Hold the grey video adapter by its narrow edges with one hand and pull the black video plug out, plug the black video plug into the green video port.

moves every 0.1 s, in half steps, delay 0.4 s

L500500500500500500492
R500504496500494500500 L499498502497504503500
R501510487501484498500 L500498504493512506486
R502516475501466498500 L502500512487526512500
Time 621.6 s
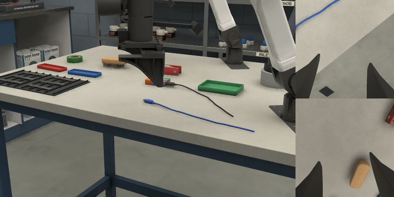C518 R497562633502600499504499400075 L505564486501600501506501400075

R503522456501444496500 L504504521479540520493
R501526438502422494500 L506502535474556526500
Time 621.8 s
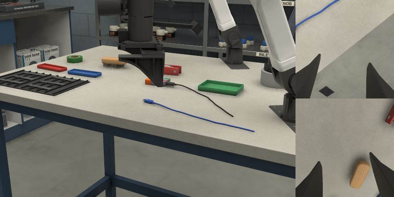C518 R497562633502600499505499400075 L505564486501600501505501400067

R500528425502404494500 L500498543469568535492
R498528419501392496500 L493496549464576542500
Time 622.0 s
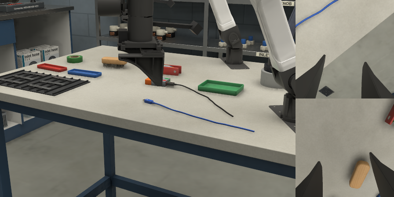C518 R497562632502600499508499400075 L505564486501600499503499400059

R495526416501384498500 L489496554461580545492
R489518416501382503500 L489494560459580548500
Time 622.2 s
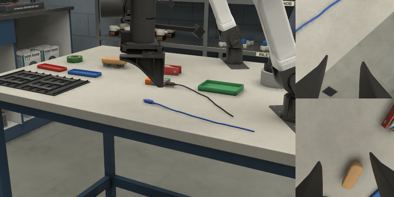C518 R498562626502600499528499404075 L508566490497600494488493401045

R482512415500380504500 L488488566458580550500
R480510415500378504500 L490480574459578553500
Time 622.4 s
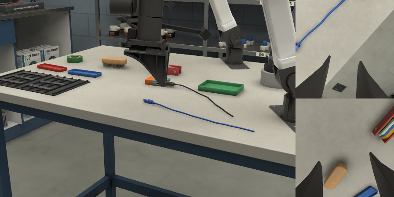C518 R499564621504600500545498411075 L509566494490599489476487404044

R477508411500378506500 L491474581459576555500
R478508409498376506500 L495468587461574560500
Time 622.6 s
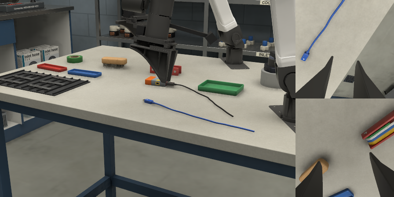C518 R499565614503600500567498426075 L510567499479597484458477412036

R483512409500376504500 L502464591460570562500
R483516407500376504500 L513458596461568564500
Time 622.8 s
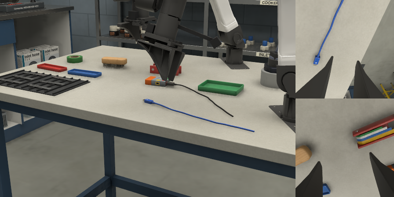C518 R500565608503600501585498447075 L511567505467592482445465425036

R484522405501376503500 L520450601464566568500
R486526406501376503500 L531444601467564571500
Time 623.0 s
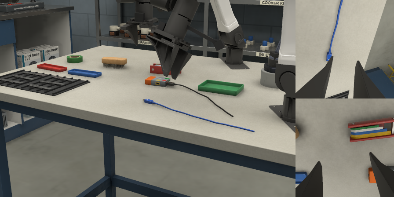C518 R500565599502600501598498479075 L513566514450585483434449444036

R488532407502376501500 L542438599471560572500
R491538410502378501500 L550432591475556574500
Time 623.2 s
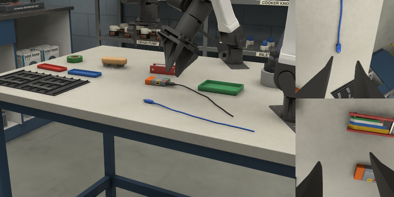C518 R500566594501600501600499500075 L515566520440579485432440457036

R494546413503382499500 L554430580479550574500
R492550423503394499500 L553432562482542571500
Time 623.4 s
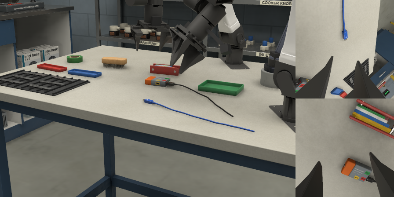C518 R501567588501600501596498527075 L518564528428569492435429475036

R492550434503406499500 L550438546489532565500
R492546449503424499500 L539446531494522553500
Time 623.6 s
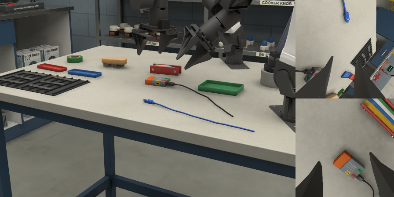C518 R501569581501600502585498553075 L523562536418557501443419491036

R493538463503442499500 L529452518501514541500
R493530475503460499500 L516458509503506529500
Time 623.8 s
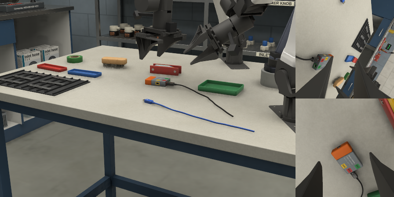C518 R501572574500600501565499576075 L529559543410542512458409505036

R495524485
L503474499
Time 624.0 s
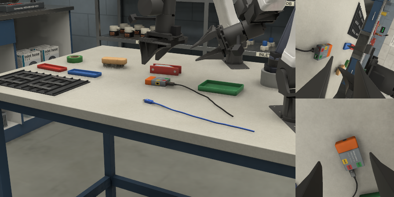C518 R501574570501600501551499586075 L532557545407533518469406511036

hold
hold
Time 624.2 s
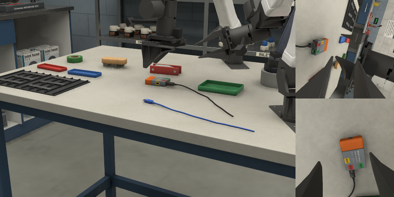C518 R501575569500600501543499590075 L534555546406527520475404512036

R501516503501500498500
R504514510496510499500
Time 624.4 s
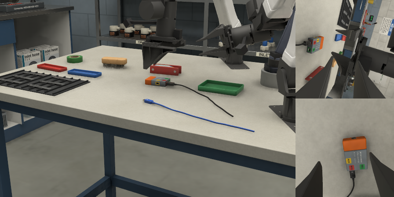C518 R501575568500600501541499591075 L534554546405525520477403511036

R509532521496516494500 L504494495
R514556529497518490500
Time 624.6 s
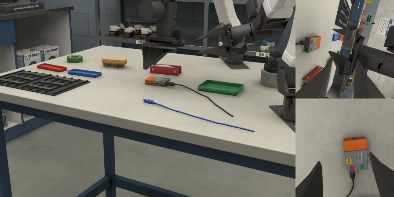C518 R501575568500600501540499592075 L533553546405524520478403510036

R513568527497518490500
R506570517497514492500
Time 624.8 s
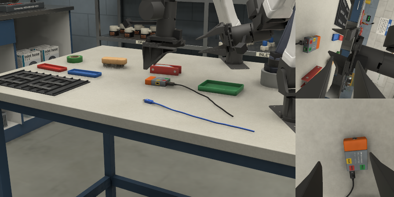C518 R500575569500600501540499591075 L533553546405524520478403510036

R501562507497510497500
R497548497
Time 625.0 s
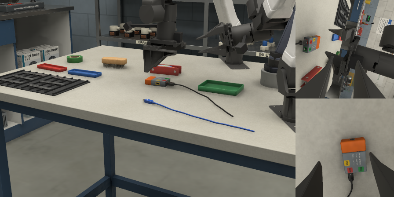C518 R502581572504600503544496590075 L534553547405524520478403510036

R496540494
hold
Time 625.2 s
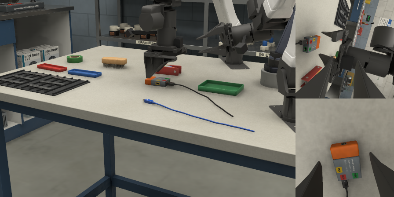C518 R503584574506600503546494588075 L534553547405524520478403510036

hold
hold
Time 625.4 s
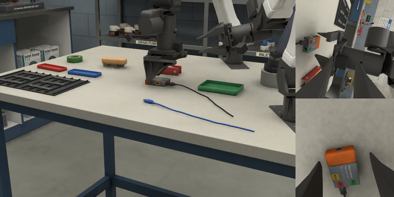C518 R503587574506600502547495588075 L534553547405524520478403510036

R505520504500502496460
R505520504501502496460
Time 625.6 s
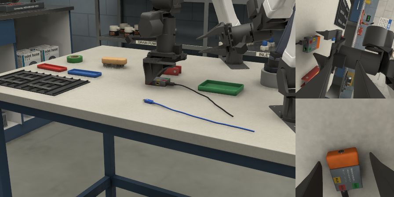C518 R502588573505600501548496588075 L534553547405524520478403510036

R507520505501502496460
R505520504501502496460
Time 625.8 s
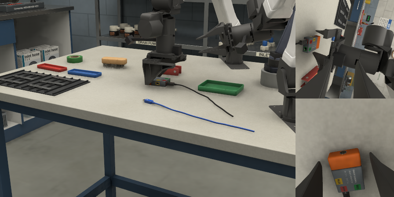C518 R502588573505600501548497588075 L534553547405524520478403510036

R505518504501502496490
R504496501499502497490 L501500503499504502500
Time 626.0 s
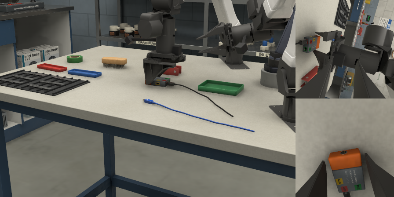C518 R502588573505600501548497588045 L534553547405524520478403510036

R500460496496502500490 L497512514497510501500
R501426498495506502500 L492518531499518504500
R502396505493510501500 L488524551500526506500
R505378515491520501500 L488524568501534509500
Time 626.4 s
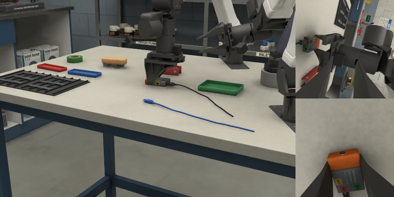C518 R502588573505600501548497588044 L534553547405523520478403510036

R517374528490532498500 L486514578504538512500
R527386545491542494500 L485502585509542514500
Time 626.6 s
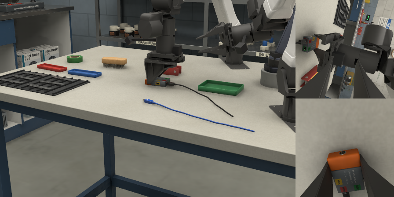C518 R503586573506600501548496588044 L533554548405523522479403511036

R539404554493550491500 L485494587511542515500
R542420556494550489500 L479492578512542513500
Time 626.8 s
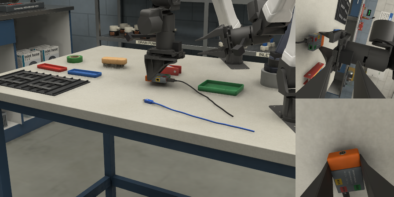C518 R502581573505600500550497587044 L533557551406523526480403514036

R541428549494550489500 L474492565510538513500
R534438539493542491500 L472490547509534510500
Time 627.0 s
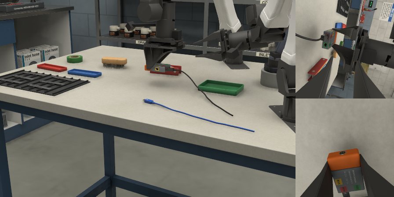C518 R503573575505600497556500583044 L532559556408521534483403515036

R527448528494534493500 L475492531506526507500
R519458518 L484494519505520504500
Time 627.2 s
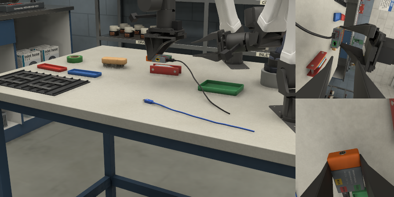C518 R505568579507600495565499576044 L530559561411518542487402515036

R512466509494516500500
hold
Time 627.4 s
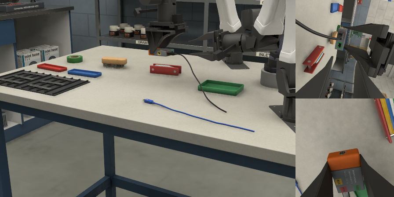C518 R507565582509599494572498569044 L528559564414515548490401513036

hold
hold
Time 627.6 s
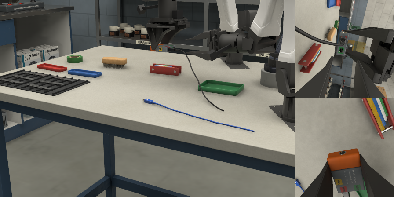C518 R509563584511599494576496565044 L526558566416513552492401512036

hold
L490516498497504501500
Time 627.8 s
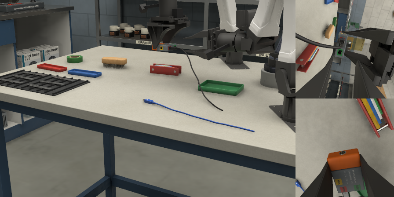C518 R510563585511599493577495563044 L526557567417513555492401511036

L480522501499506502500
L465526501500512500500
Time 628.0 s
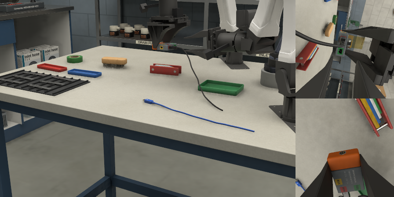C518 R510562585511599493578495562044 L526557567418512556492401511036

L458524503503516499492
L456506508506518500500
L459492516509518504500
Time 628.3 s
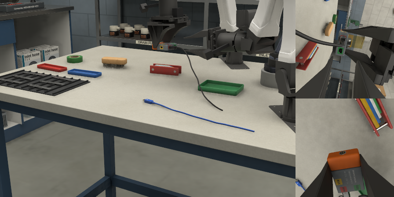C518 R510562585511599493578495562044 L525557567418512556493401511036

L470490520
L481490520
